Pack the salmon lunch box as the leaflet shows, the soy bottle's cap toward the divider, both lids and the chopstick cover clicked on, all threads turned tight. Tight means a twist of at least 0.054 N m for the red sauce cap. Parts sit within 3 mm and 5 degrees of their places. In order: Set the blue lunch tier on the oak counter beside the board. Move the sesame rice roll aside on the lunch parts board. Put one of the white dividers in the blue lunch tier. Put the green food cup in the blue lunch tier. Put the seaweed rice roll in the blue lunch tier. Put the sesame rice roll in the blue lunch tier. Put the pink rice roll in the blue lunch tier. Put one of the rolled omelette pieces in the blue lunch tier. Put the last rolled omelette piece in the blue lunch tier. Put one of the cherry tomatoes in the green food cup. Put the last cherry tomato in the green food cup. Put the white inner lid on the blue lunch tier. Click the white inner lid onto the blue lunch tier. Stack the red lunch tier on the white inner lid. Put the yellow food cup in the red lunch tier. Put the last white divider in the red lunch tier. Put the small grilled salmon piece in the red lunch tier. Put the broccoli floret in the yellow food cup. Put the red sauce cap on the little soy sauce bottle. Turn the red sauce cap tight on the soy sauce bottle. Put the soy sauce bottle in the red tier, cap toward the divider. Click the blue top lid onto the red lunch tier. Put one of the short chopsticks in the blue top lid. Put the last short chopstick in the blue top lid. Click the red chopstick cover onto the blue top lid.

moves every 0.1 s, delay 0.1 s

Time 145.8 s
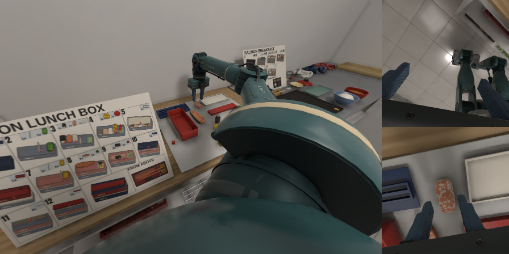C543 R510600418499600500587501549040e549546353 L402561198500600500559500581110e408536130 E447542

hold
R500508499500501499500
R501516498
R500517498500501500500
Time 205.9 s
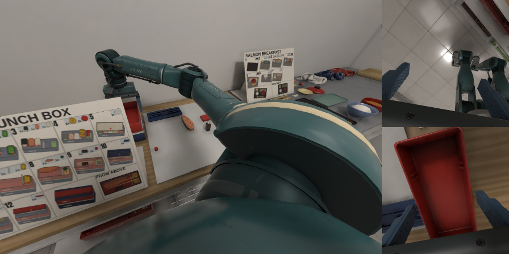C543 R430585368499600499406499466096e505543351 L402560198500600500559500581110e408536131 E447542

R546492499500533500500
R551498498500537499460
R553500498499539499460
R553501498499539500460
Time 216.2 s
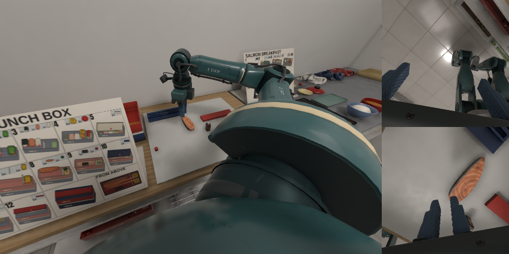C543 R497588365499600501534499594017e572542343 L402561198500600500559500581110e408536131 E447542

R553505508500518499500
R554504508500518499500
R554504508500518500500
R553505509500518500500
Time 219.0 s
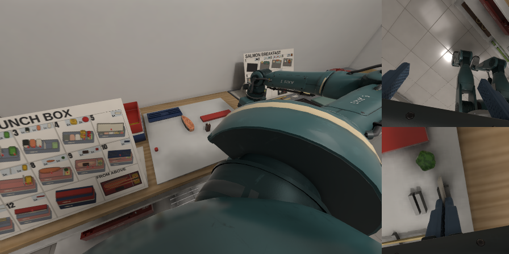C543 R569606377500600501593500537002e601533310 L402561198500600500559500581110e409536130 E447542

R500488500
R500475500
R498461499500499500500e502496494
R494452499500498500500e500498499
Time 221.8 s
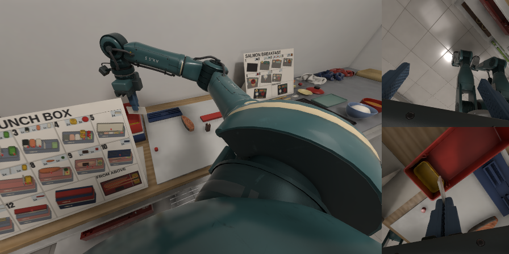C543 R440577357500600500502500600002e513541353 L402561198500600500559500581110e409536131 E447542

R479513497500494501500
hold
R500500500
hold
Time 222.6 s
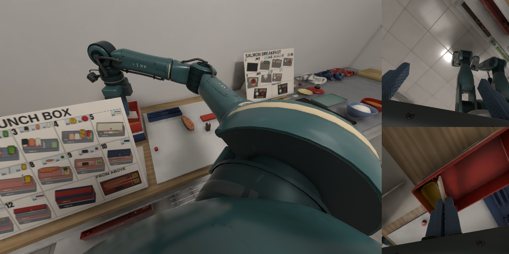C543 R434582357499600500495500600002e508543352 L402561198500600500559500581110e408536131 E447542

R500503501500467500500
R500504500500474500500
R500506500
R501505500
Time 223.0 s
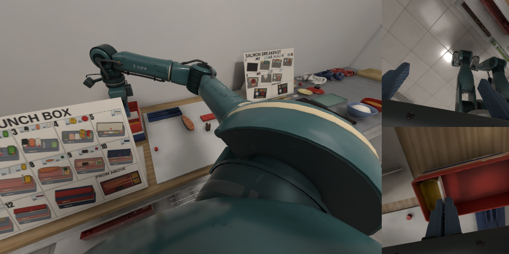C543 R434584357499600500463500593002e508543352 L402561198500600500559500581110e408536131 E447542

R501502499
R501501498
R501500498
R501499498
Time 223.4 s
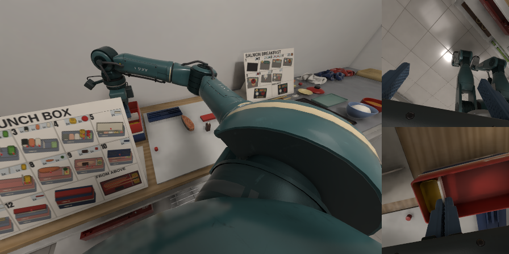C543 R434585357499600500464500593002e509544352 L402561198500600500559500581110e408536131 E447542

R501500498500500500500
hold
R500502499
hold
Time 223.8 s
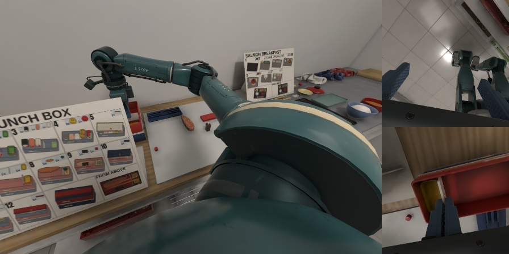C543 R435585356498600501463499593002e509544352 L402561198500600500559500581110e408536130 E447542

hold
hold
R500510499
R500519499
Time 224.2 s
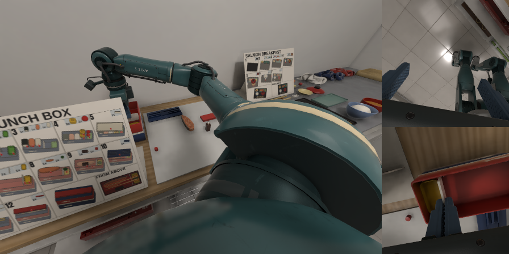C543 R434587357499600500463499593002e509545353 L402561198500600500559500581110e408536131 E447542

R501519499
R501513499
R500507499
hold
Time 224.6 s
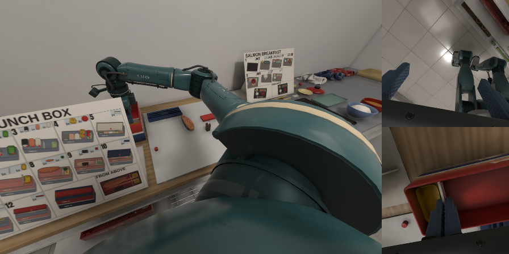C543 R435592357499600500464499593002e510547353 L402561198500600500559500581110e408536131 E447542

hold
R500501499499500500515
R500501499500500500511
R500501499500500500500
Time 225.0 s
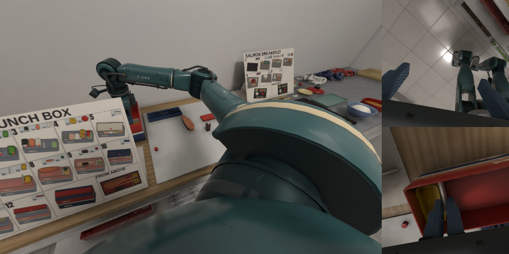C543 R435593356499600500463500593013e510547353 L402561198500600500559500581110e408536131 E447542

R500500500
R500497500
R500485500
R503474501500498500500
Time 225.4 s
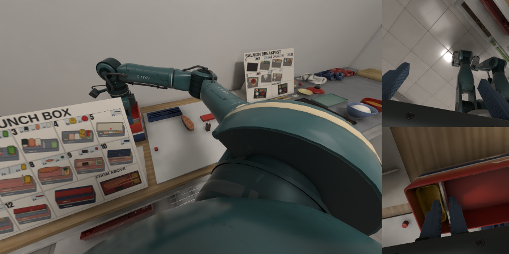C543 R435590356499600500463500593013e510546352 L402561198500600500559500581110e408536130 E447542

R516475505500488500500
R532483509500477500500
R543491513500469500500
R548497514500465500540
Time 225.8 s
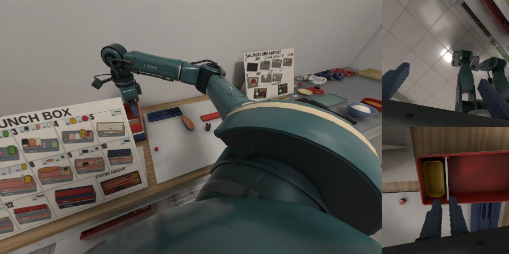C543 R446582360499600500437499578013e521543355 L402561198500600500559500581110e408536131 E447542

R549500514500463500540
R549500514500463500539
R550500515501463500500
R549501515501463499500
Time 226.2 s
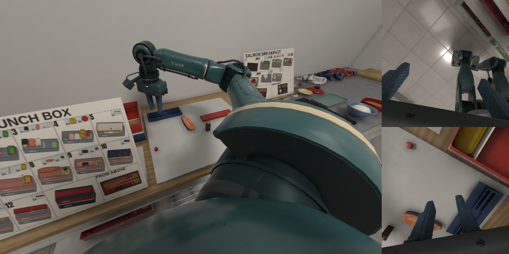C543 R465582365499600500408499540038e536544355 L402561198500600500559500581110e408536131 E447542

R549501514500463499500
R548504514500464499500
R545513513500466500500
R539524511500470500500
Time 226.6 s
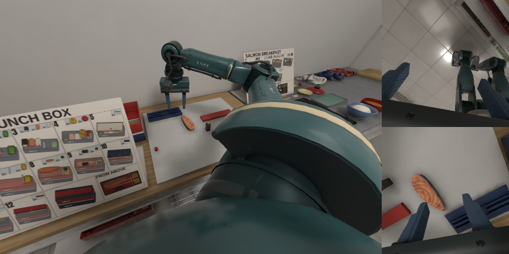C543 R489585372499600500402499481054e560543350 L402561198500600500559500581110e408536131 E447542

R526537508500480500500
R513543504500490500500
R505528501500496499500
R501509500
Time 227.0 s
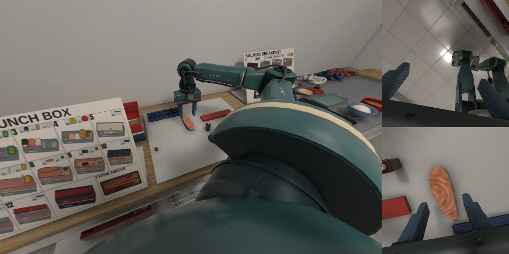C543 R496599374499600499408499462054e567544347 L402561198500600500559500581110e408536130 E447542

hold
hold
R500510501
R501519501
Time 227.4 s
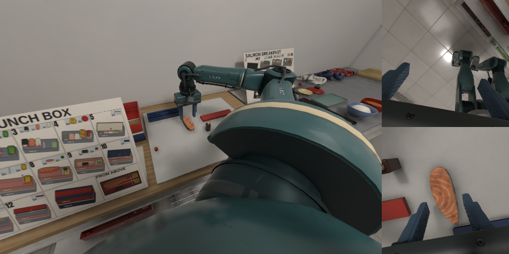C543 R496601375500600500408500461054e566545347 L402561198500600500559500581110e408536131 E447542

R501520501500501500500
R501516500
R500510500
hold
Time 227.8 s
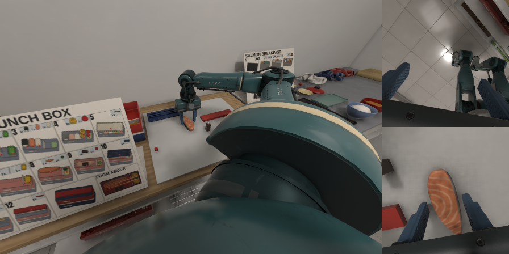C543 R496608375500600500407499462054e566546347 L402561198500600500559500581110e408536131 E447542

hold
R500499500500500500484
hold
hold
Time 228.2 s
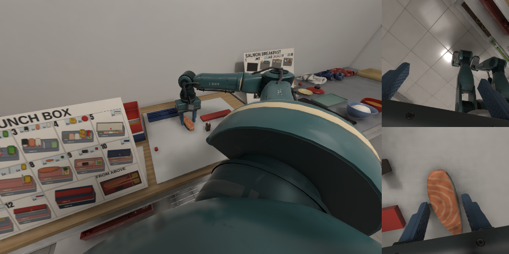C543 R496608375500600500407499462043e566546347 L402561198500600500559500581110e408536131 E447542

hold
hold
hold
R500494500
R500486500
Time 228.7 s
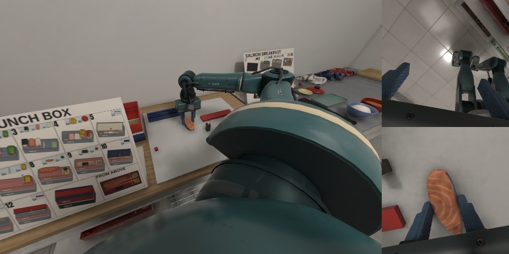C543 R496607375500600500407500462040e566545347 L402561198500600500559500581110e408536131 E447542

R500469500
R498453500500503500500e499492502
R490449500500513500500e490493506
R480454500500525500500e479496511
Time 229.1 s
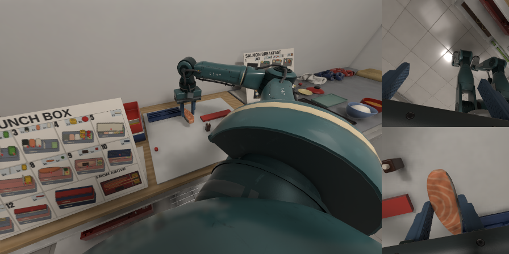C543 R495591375499600500405499470040e565544348 L402561198500600500559500581110e408536131 E447542

R471468500500537500500e471498513
R465481500500546500500e466498514
R463491501499549500500
R463496501499550500500
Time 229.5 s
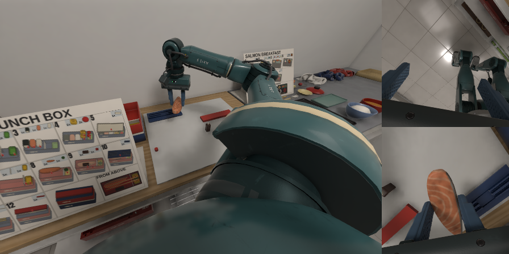C543 R481581375500600500405500533040e551543353 L402561198500600500559500581110e409536130 E447542

R462498501500550500500
R462499500500550500500
R463499501500550500500
R463498501500550500500
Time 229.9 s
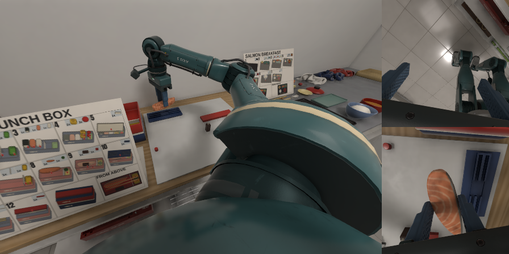C543 R464580375500600500453500588040e535543355 L402561198500600500559500581110e409536130 E447542

R462498501500550500500
R462498500500550500500
R463498500500550500500e464495496
R463498501501549500500e463494493
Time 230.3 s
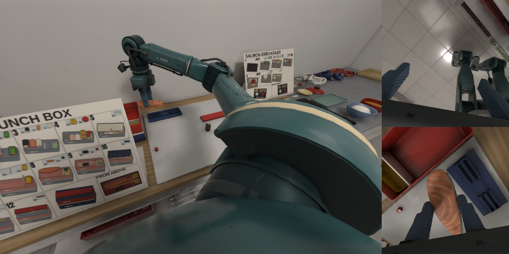C543 R448580375500600499526501597040e518543354 L402561198500600500559500581110e409536130 E447542

R462498501501549500500e462494491 Le501499500
R463500500500549500500
R467508500500544501500
R473516501501536500500
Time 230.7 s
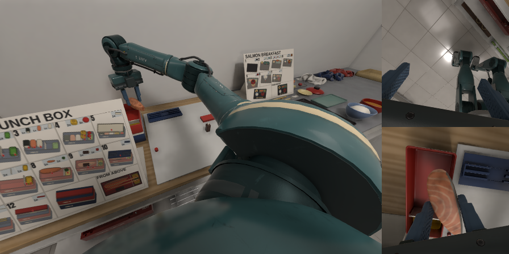C543 R432581375500600500583500556040e502541350 L402562198500600500559500581110e409536130 E447542

R485513501501521500500
R495504500
R500499500500501501500
hold
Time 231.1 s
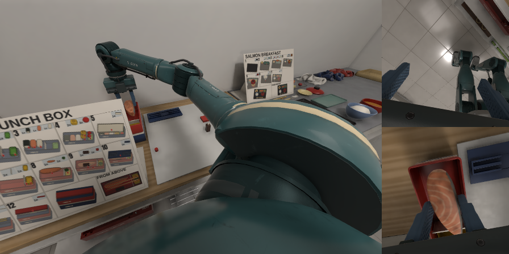C543 R428584376500600500592500540040e497542348 L402562198500600500559500581110e409536130 E447542

R500501500
R500509501
R499518501
R499524501
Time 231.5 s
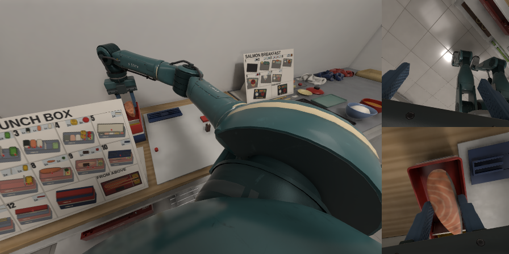C543 R428588376499600500592500540040e498544348 L402562198500600500559500581110e409536130 E447542

R499524500
R500518500
R501510500
R500504500
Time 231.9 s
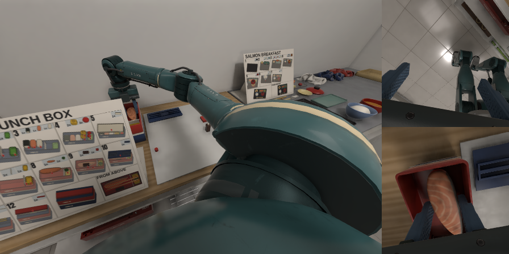C543 R428596376499600500592500540040e498548348 L402562198500600500559500581110e409536130 E447542

R500501499500500501503
hold
hold
R500502500
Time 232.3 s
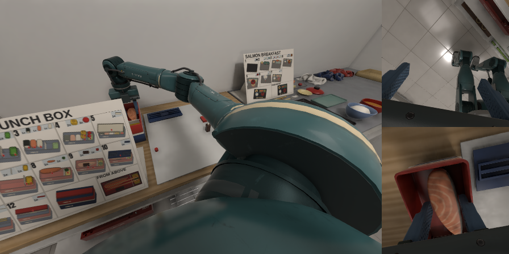C543 R428596376499600500592501540043e499548349 L402562198500600500559500581110e409536130 E447542

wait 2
R500501500502500494500
R500500500504500489500
R499498500505500487500
R500497500505500488500
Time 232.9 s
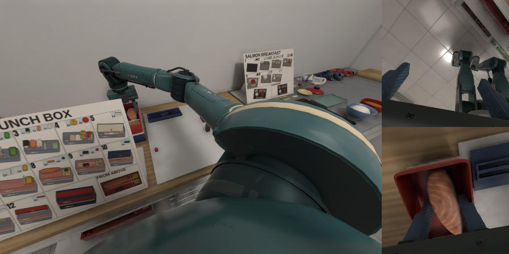C543 R428596376509599504591490540043e491546345 L402562198500600500559500581110e409536130 E447542

R500498500503500493500
R500499500
hold
R500500500500500500493
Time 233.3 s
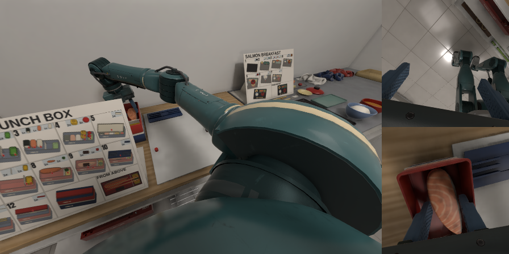C543 R428595376518598508590480539043e487545342 L402562198500600500559500581110e409536130 E447542

hold
hold
hold
R500500500500500500492
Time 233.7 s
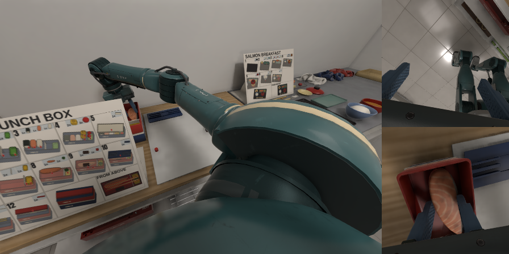C543 R428595376518598508590480539036e487545342 L402562198500600500559500581110e409536130 E447542

hold
R500500500500500500493
hold
hold
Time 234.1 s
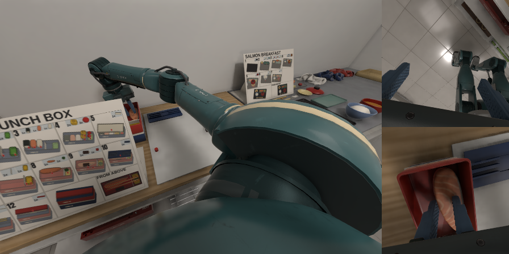C543 R428595376518598508590480539022e487545342 L402562198500600500559500581110e409536130 E447542

hold
hold
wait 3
R501501500500500500503
hold
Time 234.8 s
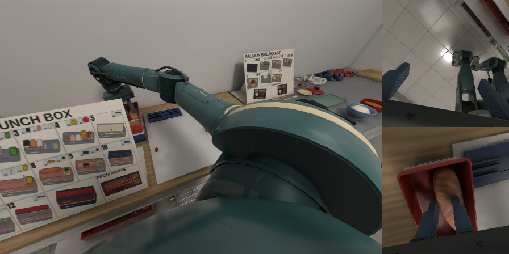C543 R428595376518598508590480539023e487545342 L402562198500600500559500581110e409536130 E447542

R499492499
R495476498
R503469498
R522476501500501501500
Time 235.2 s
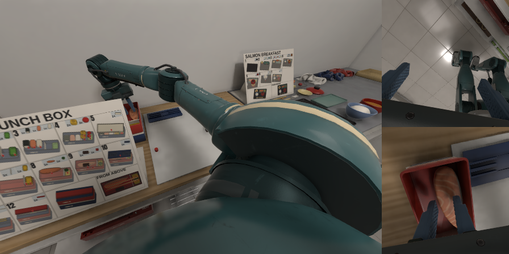C543 R427588375518598508590480539025e487541342 L402562198500600500559500581110e409536130 E447542

R540487505
R549495506499501502500e557498526
R552500505498502502513e559500521
R554501505498502502500e560502515
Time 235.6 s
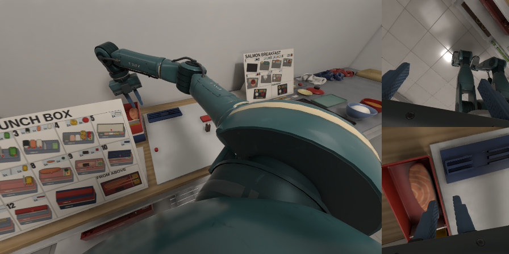C543 R444584377516598507591483538025e510541353 L402562198500600500559500581110e409537130 E447542

R554501506499502502500
R554500506499502502500
R553500506
R553501506498501501500
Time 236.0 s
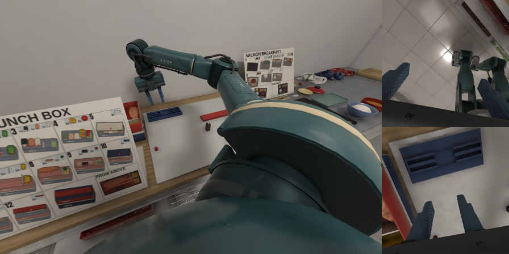C543 R467582380513599506593486535038e534540355 L402560198500600500559500581110e408536131 E447542

R553501506498502502500
R553500506499502502500
R553500506499502502500
R552500505499501502500
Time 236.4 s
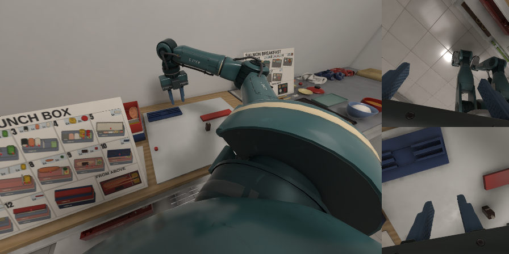C543 R490582383510599504594489533038e556541351 L402560198500600500559500581110e408536131 E447542

R552500506499501502500
R552500506499502502500
R553500506
R552500506500501501500
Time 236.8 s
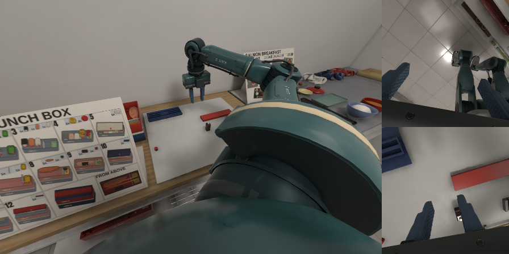C543 R513582385506600502595493531038e574541342 L402560198500600500559500581110e408536131 E447542

R552500506499502502500
R553500506499502502500
R553501506500502502500
R552501506500502502500
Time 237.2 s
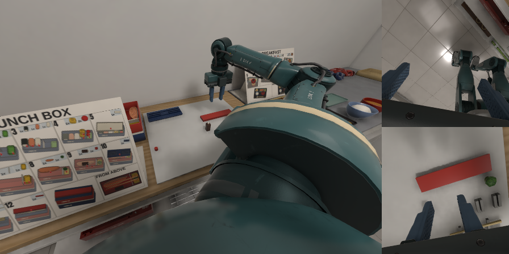C543 R536582388504600501596496529038e587541332 L402560198500600500559500581110e408536131 E447542

R550507506499501502500
R546517506499501502500
R536530505e512503486
R521542503
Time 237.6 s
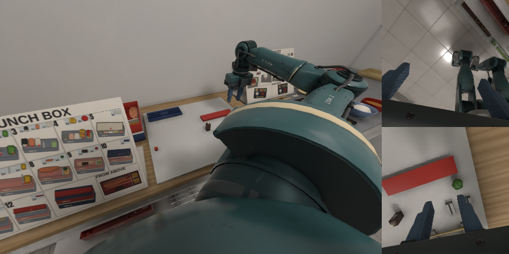C543 R557588391500600500596500527038e593541324 L402560198500600500559500581110e408536131 E447542

R509538501
R504520500500501500500
hold
hold
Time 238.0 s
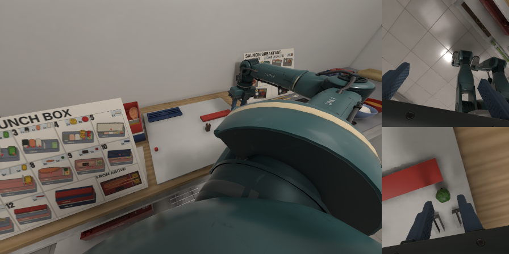C543 R561601391500600500596500526038e594541323 L402561198500600500559500581110e409536130 E447542

hold
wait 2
R499499500
hold
hold
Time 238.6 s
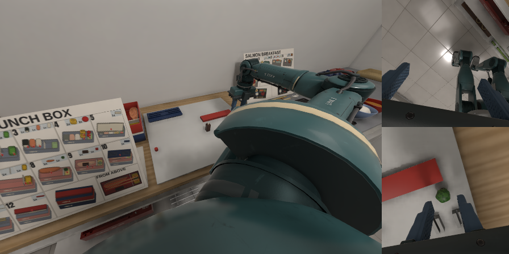C543 R561600391500600500596500526038e594541323 L402561198500600500559500581110e409536130 E447542

hold
R498509500
R497518500
R498520500
R500516500
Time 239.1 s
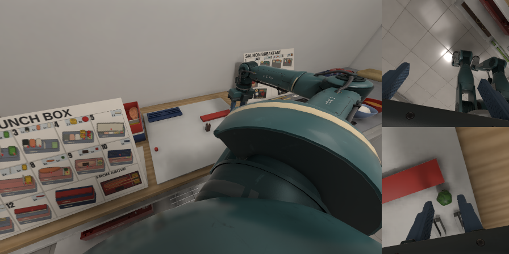C543 R560605391500600500596500526038e593541324 L402561198500600500559500581110e409536130 E447542

R500509500
R500503500
hold
R500500499500500500487
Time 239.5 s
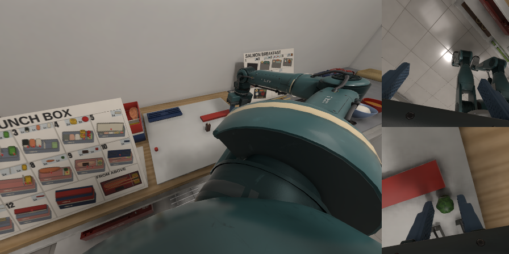C543 R560609391500600500596500526038e593541324 L402561198500600500559500581110e409536130 E447542

hold
hold
hold
hold
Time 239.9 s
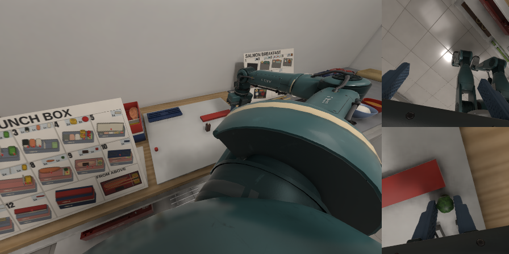C543 R560609391500600500596500526027e593541324 L402561198500600500559500581110e409536130 E447542

hold
R500494500
R498487500
R484481495500499500500
R469479490e498503504
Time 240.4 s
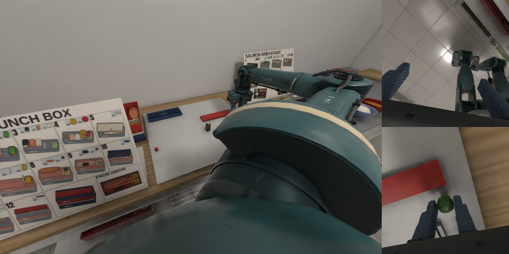C543 R557604390500600500596500527027e593541324 L402561198500600500559500581110e408536130 E447542

R457482486500499500500
R452487485500499500500
R451491484
R451491484500499500500
